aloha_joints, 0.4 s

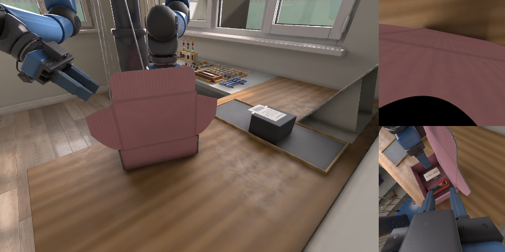R joints 14 4 96 47 -95 -75, 497 -150 990, 20 70 -69, 94 -34 -7, 34. L joints -22 15 80 0 -94 23, 499 44 911, 2 0 -100, 0 -100 0, 61. Torso joints 820. Base. Camera 995 -58 1158, -80 28 -53, 33 95 0
[-0.392, 0.257, 1.402, -0.008, -1.639, 0.396, 0.65, 0.237, 0.072, 1.675, 0.813, -1.658, -1.313, 0.36, 0.820, 0.000, 0.000, 0.000]

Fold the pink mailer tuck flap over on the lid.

[-0.414, 0.315, 1.587, -0.032, -1.840, 0.409, 0.45, 0.168, 0.380, 1.148, 0.861, -1.667, -1.689, 0.36, 0.820, 0.000, 0.000, 0.000]
